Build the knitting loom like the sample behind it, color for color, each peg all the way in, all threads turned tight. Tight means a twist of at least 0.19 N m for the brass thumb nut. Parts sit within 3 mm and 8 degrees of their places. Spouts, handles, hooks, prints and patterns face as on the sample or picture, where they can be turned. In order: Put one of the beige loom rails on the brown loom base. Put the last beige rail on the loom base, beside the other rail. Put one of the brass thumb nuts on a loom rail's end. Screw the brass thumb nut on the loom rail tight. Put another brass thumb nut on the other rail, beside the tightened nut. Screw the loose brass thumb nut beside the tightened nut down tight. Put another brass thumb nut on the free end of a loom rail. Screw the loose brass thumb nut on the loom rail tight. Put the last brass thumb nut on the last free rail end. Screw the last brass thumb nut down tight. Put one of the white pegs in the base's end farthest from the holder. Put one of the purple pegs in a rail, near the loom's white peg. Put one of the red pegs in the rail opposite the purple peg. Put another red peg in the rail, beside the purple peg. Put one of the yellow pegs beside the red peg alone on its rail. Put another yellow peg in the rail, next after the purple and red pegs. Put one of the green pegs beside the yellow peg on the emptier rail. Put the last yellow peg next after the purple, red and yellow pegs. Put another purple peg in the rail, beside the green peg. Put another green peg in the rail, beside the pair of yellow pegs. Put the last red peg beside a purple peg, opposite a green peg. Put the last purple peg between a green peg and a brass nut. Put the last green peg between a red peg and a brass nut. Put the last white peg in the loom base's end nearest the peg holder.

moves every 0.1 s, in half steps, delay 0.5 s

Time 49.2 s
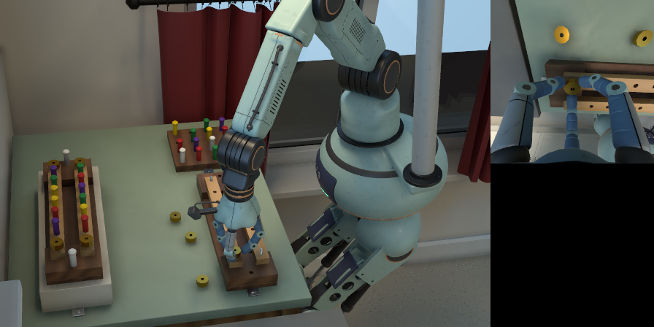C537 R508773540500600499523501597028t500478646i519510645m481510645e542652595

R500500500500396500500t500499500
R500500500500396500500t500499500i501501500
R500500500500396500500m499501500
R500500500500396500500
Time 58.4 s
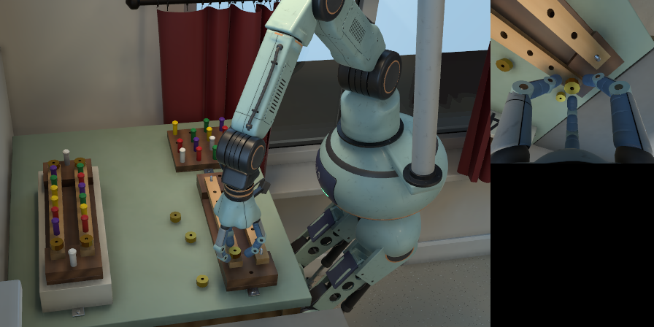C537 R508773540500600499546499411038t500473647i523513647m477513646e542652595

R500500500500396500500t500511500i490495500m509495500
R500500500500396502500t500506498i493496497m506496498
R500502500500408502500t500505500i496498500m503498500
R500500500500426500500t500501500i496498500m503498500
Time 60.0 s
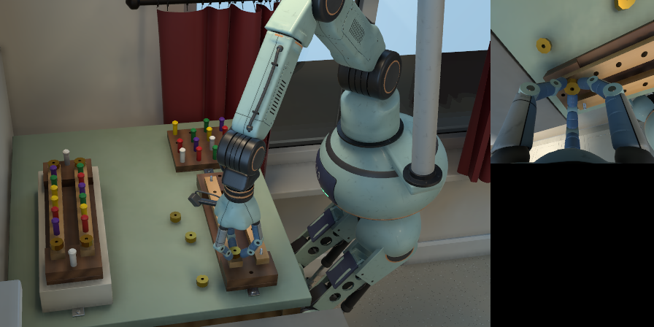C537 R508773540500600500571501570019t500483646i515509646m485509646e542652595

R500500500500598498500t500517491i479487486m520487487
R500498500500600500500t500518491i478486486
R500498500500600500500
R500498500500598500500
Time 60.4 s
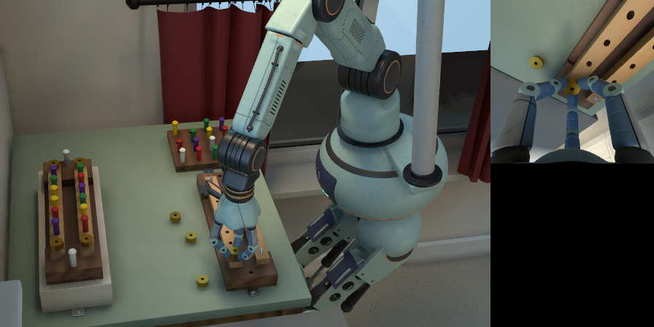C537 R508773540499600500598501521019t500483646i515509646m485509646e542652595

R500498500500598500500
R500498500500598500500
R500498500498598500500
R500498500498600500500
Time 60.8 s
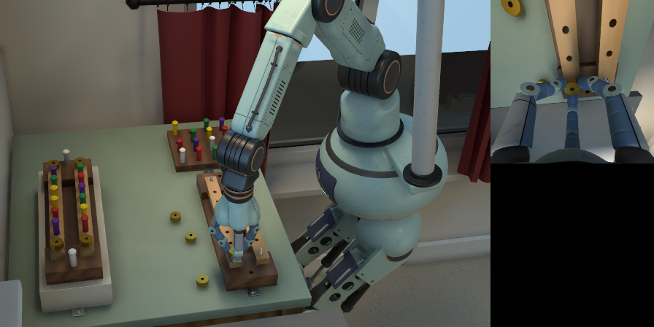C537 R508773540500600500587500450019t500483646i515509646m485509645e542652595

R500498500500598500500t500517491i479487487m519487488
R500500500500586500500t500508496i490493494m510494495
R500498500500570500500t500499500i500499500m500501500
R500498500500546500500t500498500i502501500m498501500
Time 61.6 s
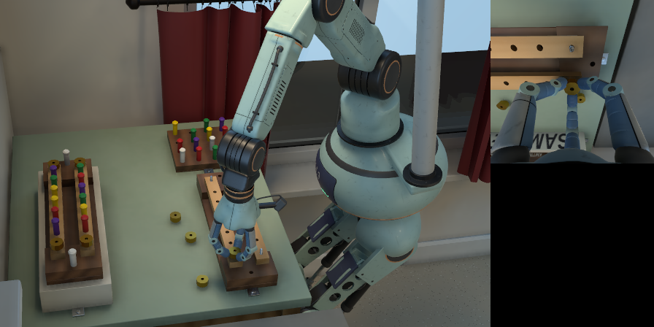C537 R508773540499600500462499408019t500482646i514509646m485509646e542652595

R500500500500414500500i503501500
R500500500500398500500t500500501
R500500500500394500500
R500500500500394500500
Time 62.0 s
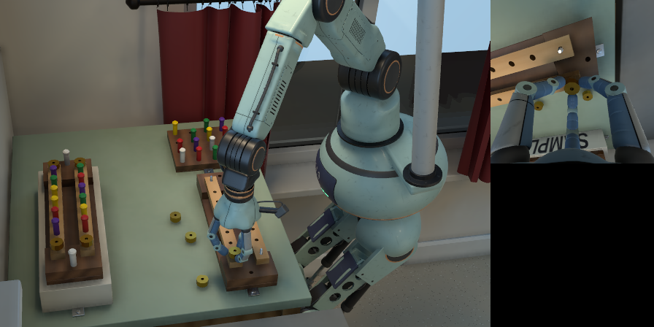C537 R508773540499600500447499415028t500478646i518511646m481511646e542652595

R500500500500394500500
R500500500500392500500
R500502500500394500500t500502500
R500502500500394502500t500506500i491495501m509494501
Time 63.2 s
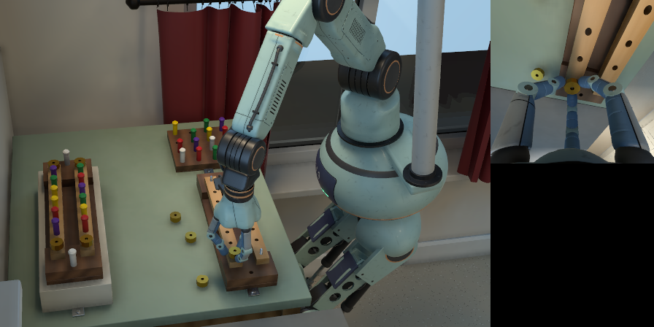C537 R508773540500600499600500501024t500479647i517510647m484509647e542652595

R500498500500514500500t500521488i473483479m530487479
R500498500500536500500i472482478m531487478
R500500502500564500500t500522488i471482478m531486478
R500500502500590500500
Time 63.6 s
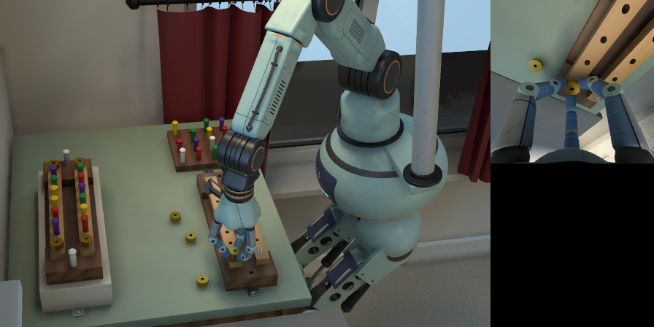C537 R508773540500600499597500522019t500482646i514509646m484506646e542652595

R500500502500606500500
R500500502500610500500
R500500502500610500500
R502500502500612498500
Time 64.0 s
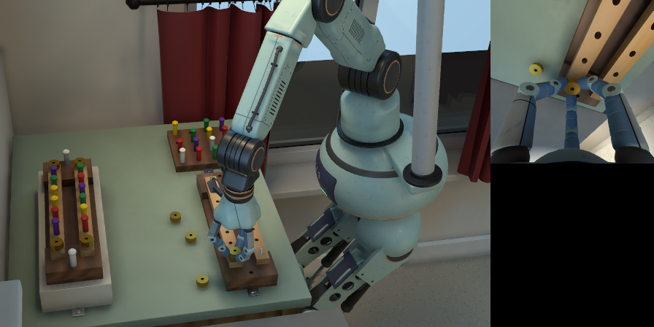C537 R508773540500600499600500504018t500483645i515509646m485507646e542652595

R502500502500612498500
R502500502500612500500
R502500500500612500500
R502500500500610498500
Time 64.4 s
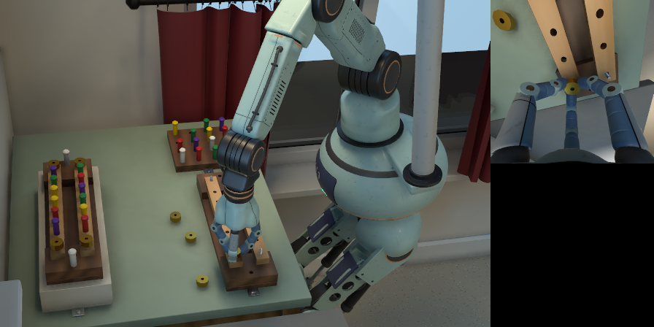C537 R508773540499600499574500433018t500483645i515509646m485507646e542652595

R502500500500612498500
R504500500500612500500i468486478m528484479
R506498498500598500500
R504498496500576500500i464489477m523480480
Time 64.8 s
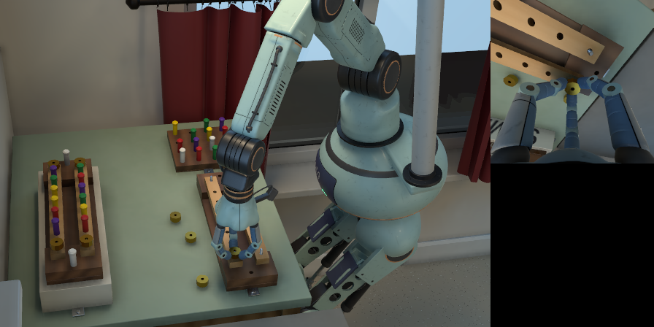C537 R508773540499600499501499400018t500483645i515508646m486508646e542652595

R502500498500554500500i465492477m524477479
R500498498500532500500i465495478m523474478
R500498500500522500500i465497479m522472478
R500498500500520500500i465499479m520471478
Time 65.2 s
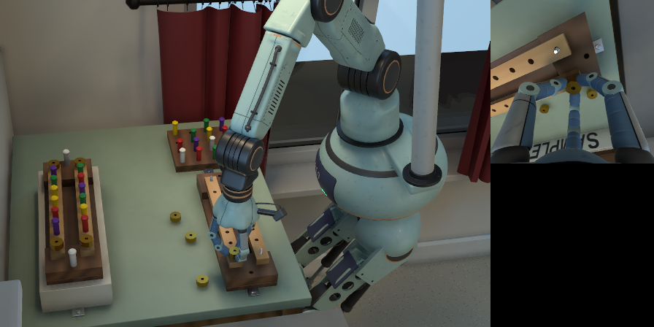C537 R508774541500600499428499430019t500483645i519504646m490512645e542652595

R500498500498518500500i464500479m520469478
R498498500498518500500
R498498500500520500500t501520488i464501478m519467477
R500498500500520500500t501520488i463502478
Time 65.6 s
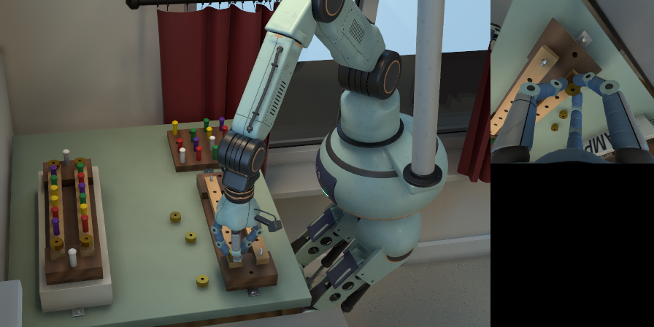C537 R509774540500600500409500459018t500484645i517500645m491515645e542652594

R500498502500520500500
R500498504500520500500t501521488i465500479m523470476
R500498504500520500500
R500498506500520498500
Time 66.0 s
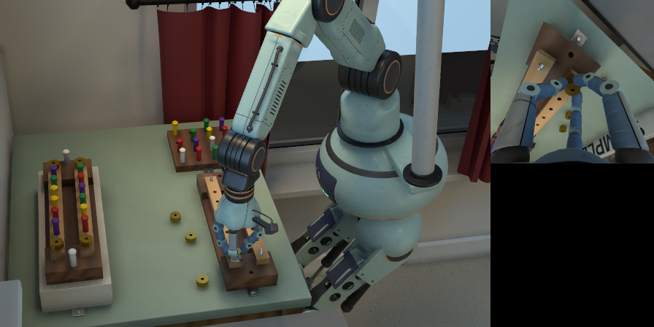C537 R509774540500600499404499472018t500484645i517501645m491514645e542652595

R500498506500528498500
R500500506500544500500
R500498506500544500500i468498480m528473476
R500498506500532498500
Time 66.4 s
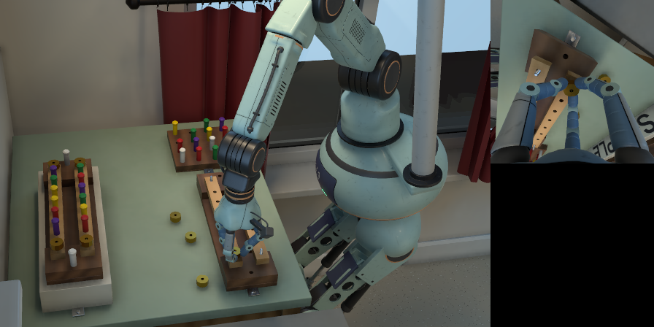C537 R508774539499600499401499486017t500484645i513506645m484510646e542652594

R500500506500524498500
R502498506500520500500
R500500502500498500500t501520488i468499480m528473475
hold
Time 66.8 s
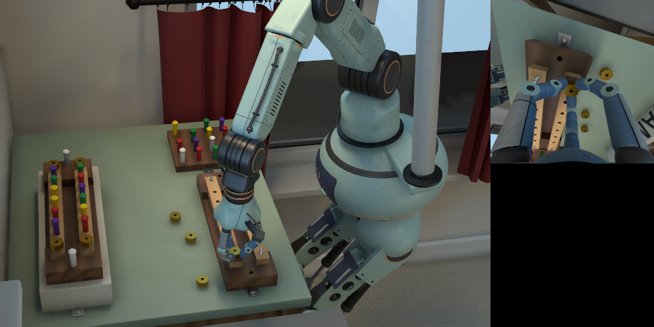C537 R508774539499600499401499511018t500484645i512507645m482508647e542652594

hold
hold
Rt501520489i469499482
Rt500517491i474494484m527478479
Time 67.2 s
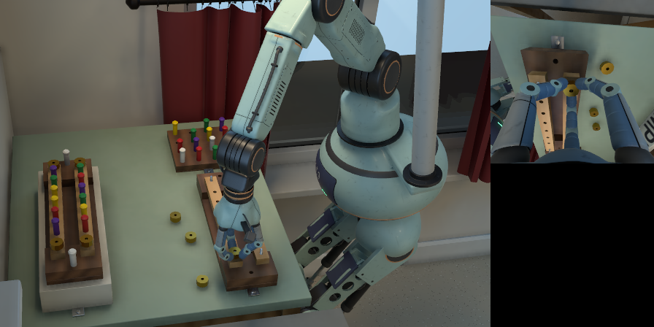C537 R508774539499600499403500525018t500484645i512507645m482509647e542652595

R500500502500500500500t500507497i488499495m512490494
R500500502500498500500t500499500i500501500m499500500
Rt500498500i502502500m498501500
R502500502t500496500i503503500m496502500
Rt500491500i510507500m494504499
Rt500491500i511507500
Rt500495501i508505501m498503500
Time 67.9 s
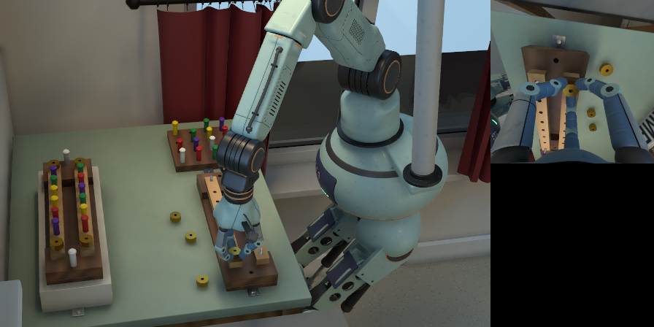C537 R508773539499600499402500520019t500482646i512507645m481508647e542653594

Ri503502501
Ri500500501
R500500500500498500500
R500500500500496500500
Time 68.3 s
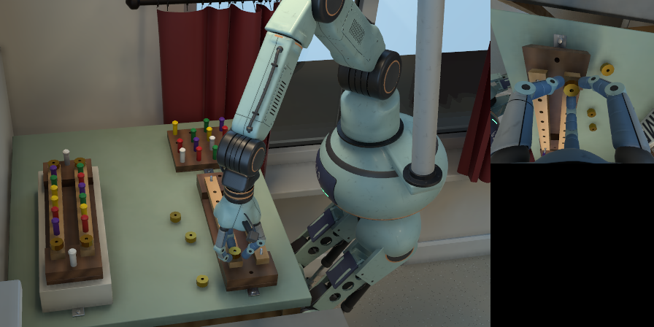C537 R508773540499600499402500519033t500475646i519511646m477511647e542652594

hold
hold
R500498500
R500496500
R500486500
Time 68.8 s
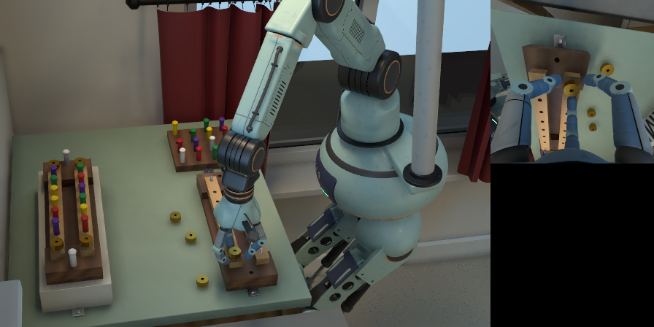C537 R508773540500600499402500519040t500472647i524514647m475514647e542652594

R498476500
R488476494500508500500
R476482487500518500500
R463500479500526498500
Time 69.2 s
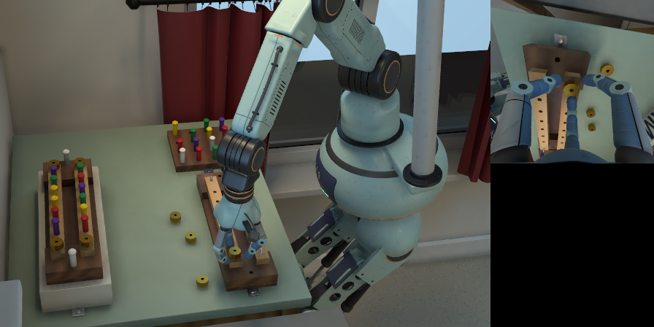C537 R508773540500600499402500518040t500472647i524514647m476514647e542652595

R455520477502530498500
R451528478502532500500
R455530477500532502500
R465526481500526500500
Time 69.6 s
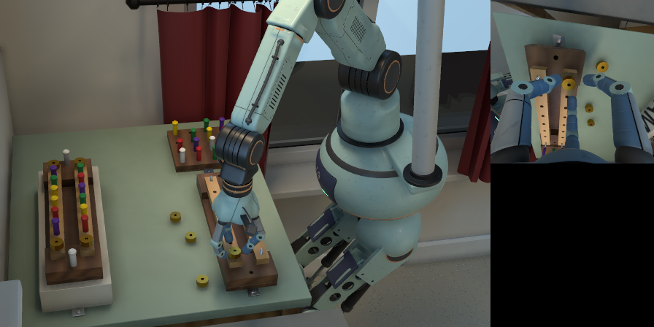C537 R507769539499600499402500520040t500472647i524514647m476514647e543651596

R473524485500520500500
R482520491500512502500
R490518496500506502500
R498512498498502500500
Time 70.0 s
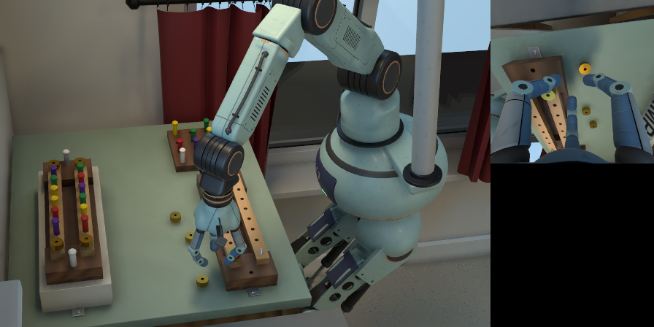C537 R497772534500600500410500543040t500472647i524514647m476514647e538658592

R500506500
R500502500500500500500
hold
hold
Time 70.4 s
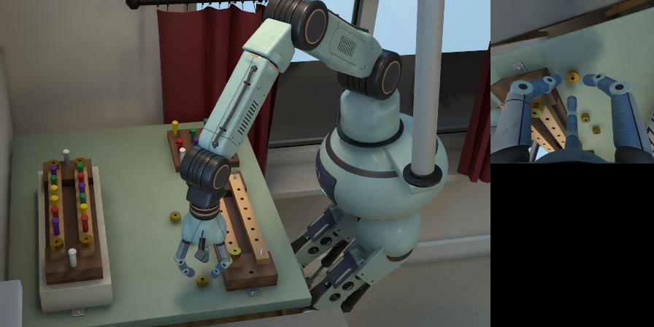C537 R492777531500600500416500555040t500472647i524514647m476514647e534664588

hold
R500510500
R500520500
R500524500500500502500
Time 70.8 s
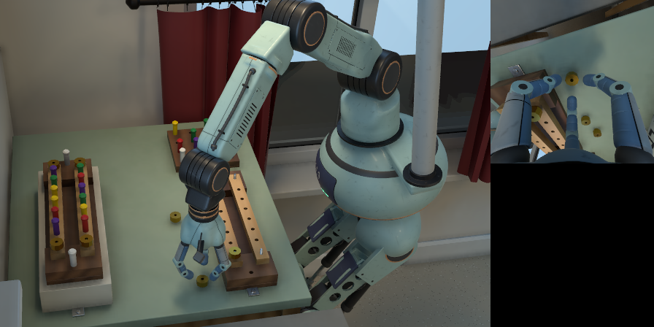C537 R492779531500600500417500555040t500472647i524514647m476514647e533665588

R500524500t500506500i495497500m506497500
R502522500t500503499i498498499m503499499
R500518500t500505498i493496497m507496497
Rt500505500i496497500m505498500
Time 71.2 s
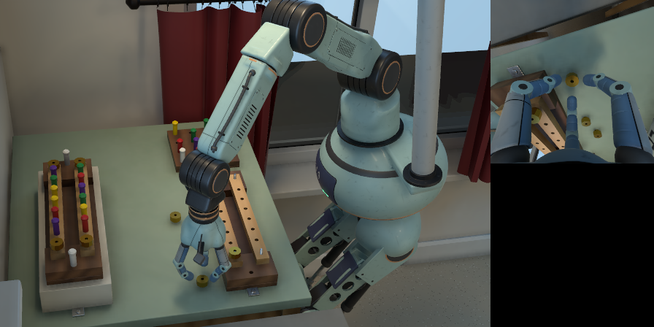C537 R492780531500600500416500555040t500472647i524514647m476514647e533666587

Rt500503501i498499501m503499501
Rt500503501i498499501m502499501
Rt500504500i497498500m504498500
Rt500502500i498499500m502499500
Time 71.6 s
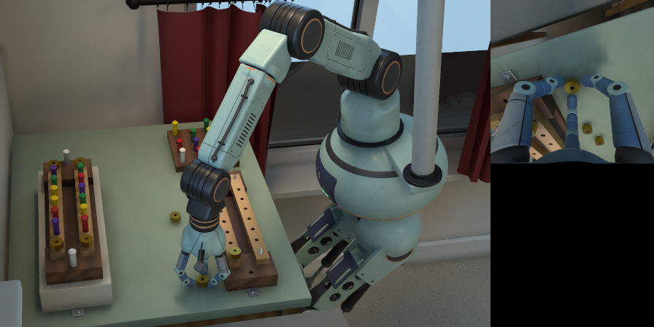C537 R492785531499600500417500555032t500476646i521512646m479512646e532668586

Rt500503498i496498498m505497497
Rt500506497i492495496m508494495
Rt500507496i491495495m509494495
R500498500t500507497
R500486500
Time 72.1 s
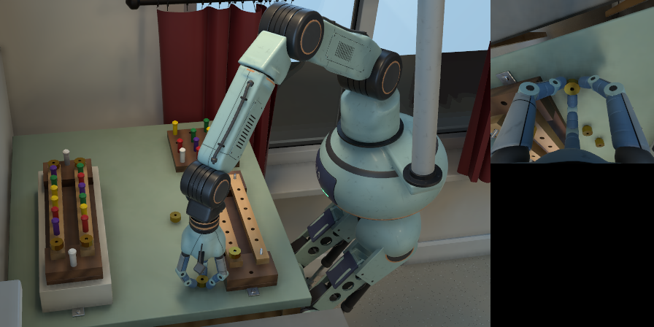C537 R492786531499600500417500555023t500481647i517510647m483510647e532669585

R502472502i493496496m508495496
R506452504500498500500i493496497
R512436506500494500500
R530436511500484500500
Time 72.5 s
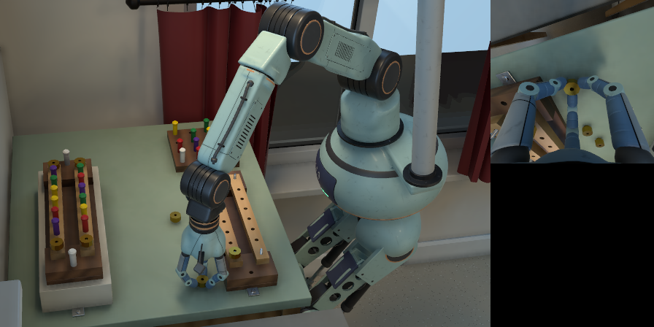C537 R492786531499600500416500555020t500482646i516509646m485509646e532669585

R551446520500472500500
R561458524500466500500t500508496i491494495m510493495
R565468526502466498500t500509496i490493494m511493494
R567472526502466498500t500510496i489493494m512492494
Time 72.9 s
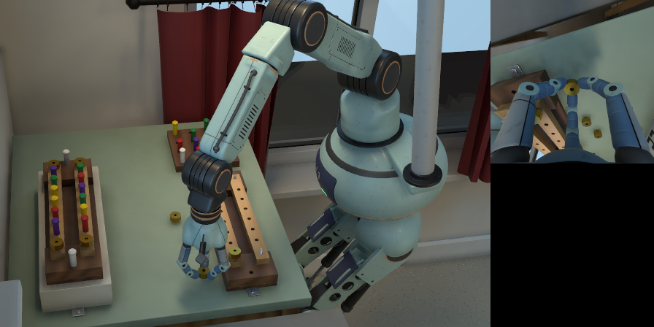C537 R492780531499600500416500555020t500482646i515509645m485509646e533665587

R565474524500466500500t500508497i492494496m509493495
R563480524500466500500t500509496i491494495m511493494
R557490524502470498500t500508496i492494496m509494495
R543510517502478498500t500507497i493495497m508495496
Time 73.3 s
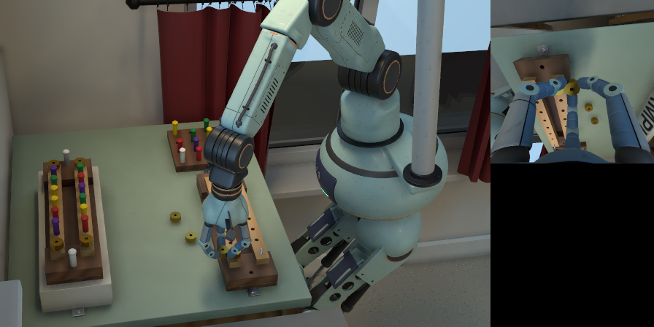C537 R504767536499600499407499536020t500482646i515509645m485509646e541654594

R526526511500486498500i494496497m507495496
R512528506500494498500
R502520502
R500512500
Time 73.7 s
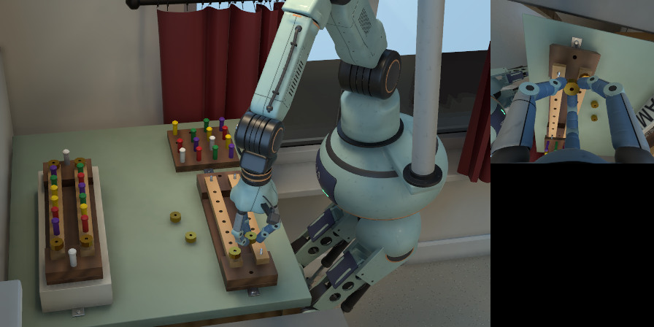C537 R516763541499600499401499514020t500482646i515509645m485509646e549645600

R500506500500500500500
hold
hold
hold
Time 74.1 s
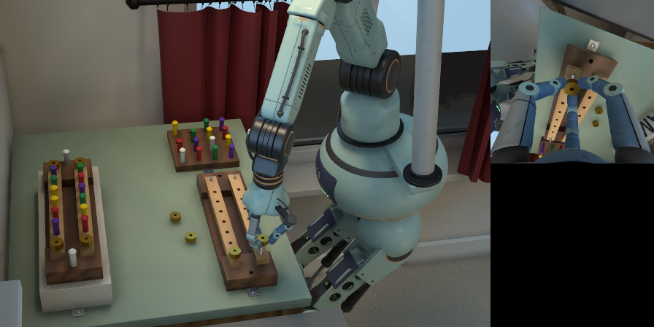C537 R523767543500600499400500502020t500482646i516509646m485509646e550644600

R500502500t500510495i489493494m511492494
R500506498t500512494i486491492m514490492
R498510498t500513494
R498510500
R500510500
R500510500
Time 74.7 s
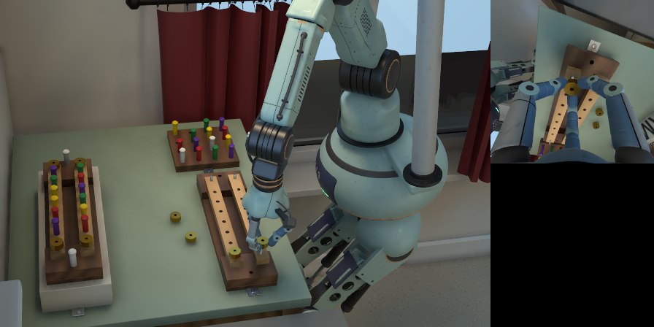C537 R523768543500600500400500502020t500482646i516509646m485509646e549645599

R500510500
R500510500
R500508500500510500500
R500504500500532500500
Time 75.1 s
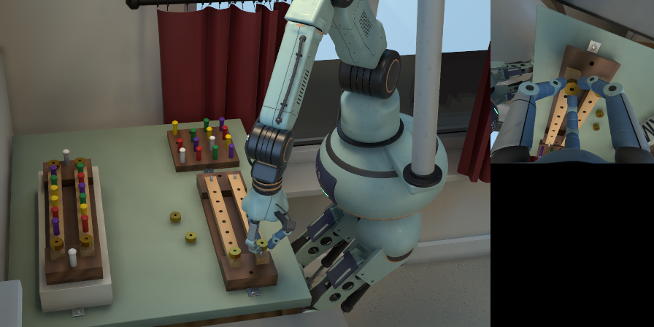C537 R522770543500600500400500502019t500482646i515509645m485509645e549646598

R500500498500556500500t500513494i486490492m515489491
R500500498500574500500t500512494i487491493m514490492
R500502498500586500500t500514493i485490491m516488490
R500500498500590502500t500516492i483488489m518487488
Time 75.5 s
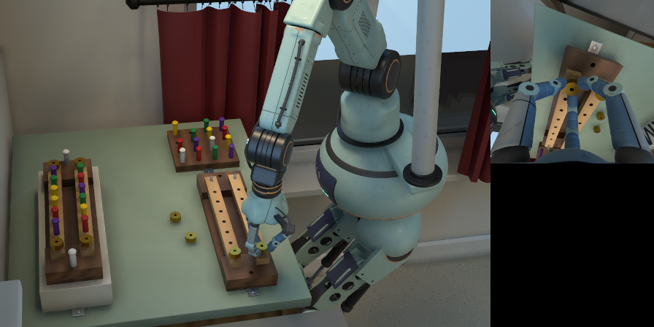C537 R522772543500600500400500502019t500482646i515509645m485509645e548647597

R500500498500590502500t500518491i481487488m521486487
R500500498498590500500
R500500498498590500500
R500500498500590500500
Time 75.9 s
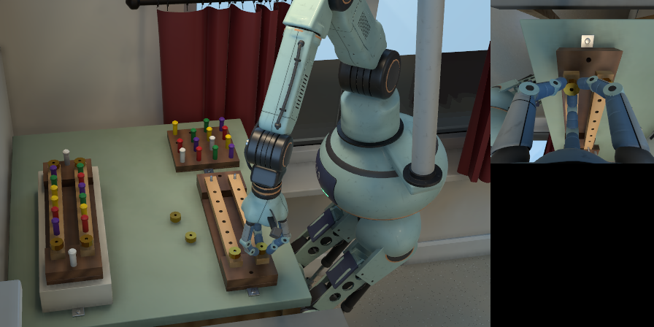C537 R522773543500600500408500538019t500482646i515509645m485509646e548647597

R500502498500582500500t500509496i490493495m511492494
R500502498500568500500t500500499i499500500m500499500
R500500498500546500500t500498500i502501500m498501500
R500500498500520500500t500496500i503502500m496502500
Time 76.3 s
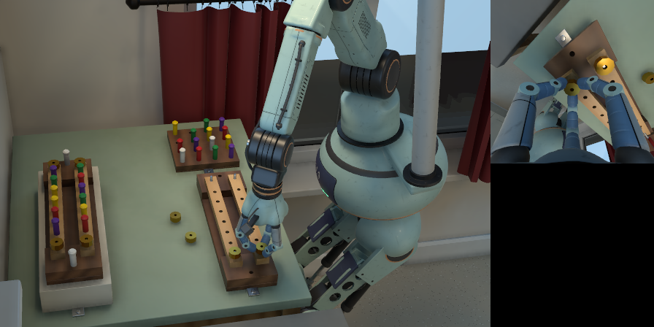C537 R522773543500600500452500588019t500483645i515509645m485509645e548647597

R500500498500494500500t500493500i505503500m494503500
R500500498500470500500i507504500m493503500
R500500500500442500500t500496501i505503501m495502501
R500498500500416500500t500498501i503501501
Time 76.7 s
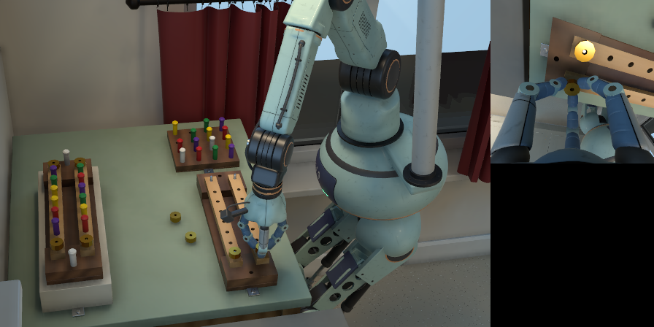C537 R523773543500600500504500600019t500482646i515509645m485510646e548647597

R498498500500402500500
R500500500500398500500
R500500502500398500500
R500500500500396500500
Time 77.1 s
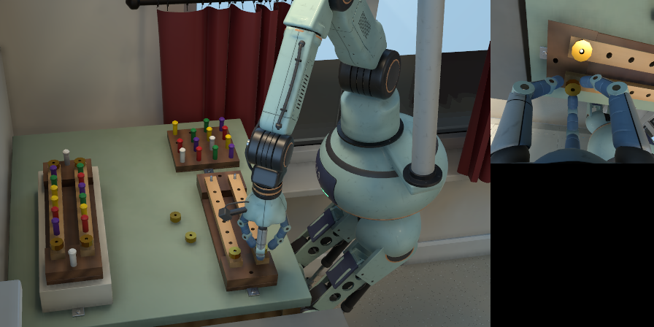C537 R523773543500600500508500600033t500475646i520512646m479513646e548647597

R500498500500396500500
R500498500500398500500
R500498500500396500500
R500500500500396500500
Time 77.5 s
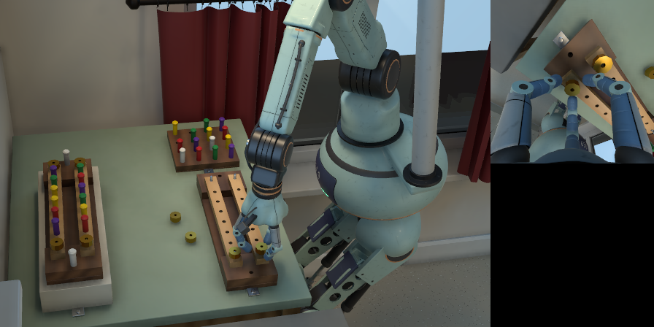C537 R522773543500600500443500582038t500473646i524513647m476514647e548647597

R500500500500396500500
R500500500500396500500
R500500500500396500500
R500498500500398500500
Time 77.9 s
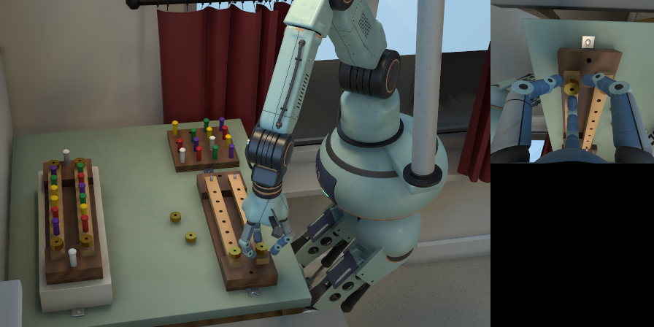C537 R522772543500600500402500519038t500473646i524513647m476514647e548647597

R500498500500398500500
R500500500500396500500
R500500500500396502500
R500500500500398502500
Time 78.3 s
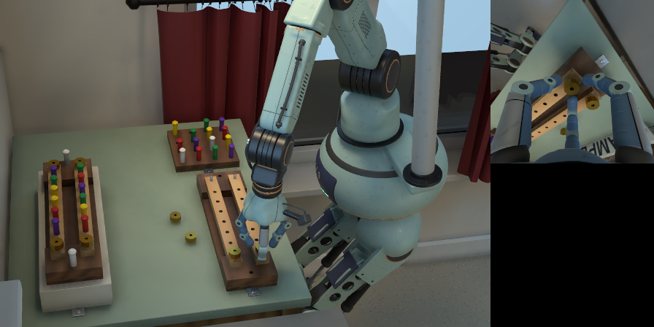C537 R522772543500600499412499453038t500473646i524513647m476514647e548647597

R500500500500396500500
R500500500502396500500
R500500500502396500500
R500502500500396500500
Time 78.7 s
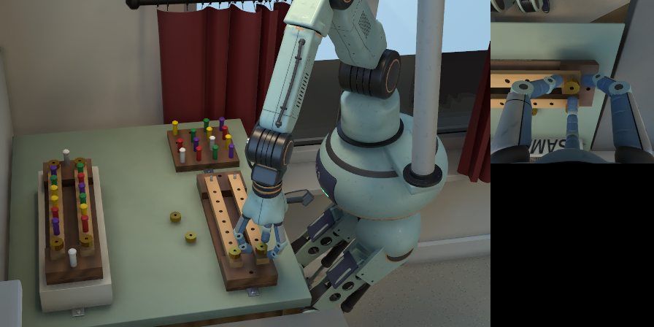C537 R523772543500600499470499405038t500473646i524513647m476514647e548647597

R500502500500396500500
R500500500500396500500
R500500500500396500500
R500502500500396500500
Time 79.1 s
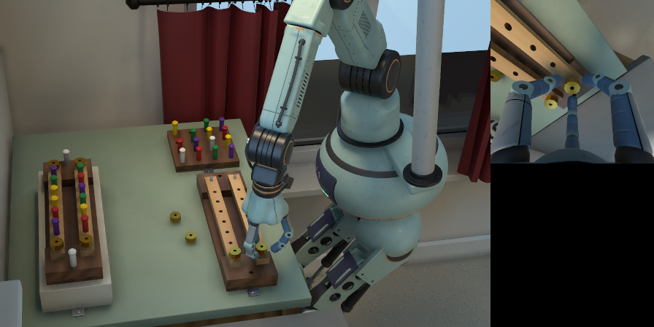C537 R522772543500600500553500415038t500473646i524513647m476514647e548647597

R500502500500396502500t500511500i490495500m510494500
R500500500500396502500t500504499i494497498m506496498
R500500500500408500500t500503500i496498500m504498500
R500500500500426500500t500501499i498499499m502499499
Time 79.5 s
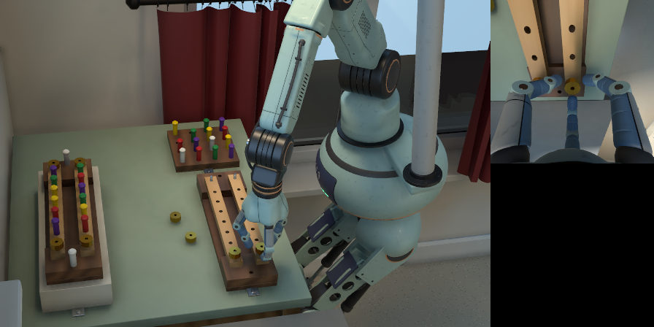C537 R522772543500600500597500477038t500473646i524513647m476514647e548647597

R498500500500452500500t500509497i490494496m511494496
R500500500500478500500t500516493i481488489m519489489
Rt500515493i480488488m519489488
Rt500511495i485491491m515491491
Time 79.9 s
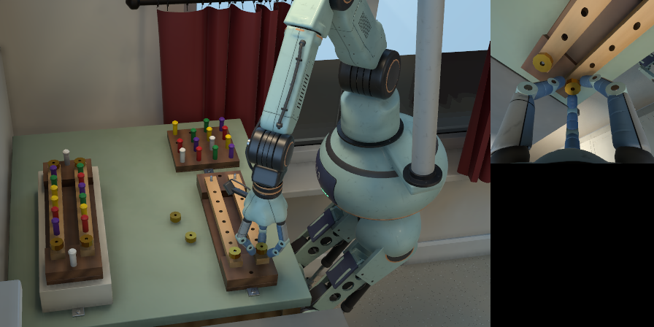C537 R522772543499600500585501552025t500480646i518510647m482511647e548647597

hold
R500498500500512500500i485492492m515492492
R500498498500532500500
R500500498500558500500
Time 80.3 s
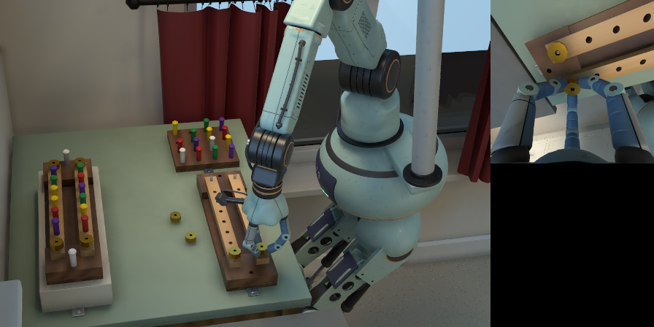C537 R522773543499600500560501580020t500483645i516510646m485509646e548647597

R500500500500584500500
R500500500500600500500t500512494i482491490m517489490
R500500500500602500500t500514493i479490488m519488488
R500498500498604500500t500516492i477489486m521487486
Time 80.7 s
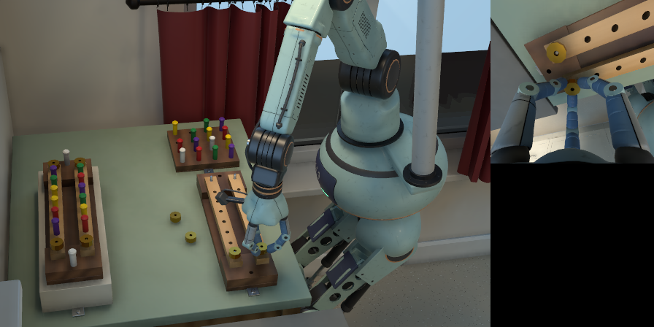C537 R522773543499600500565501576020t500483645i516509646m485509645e548647597

R500498498498604500500
R500500498500604500500
R500500498500604500500
R500498498500604500500
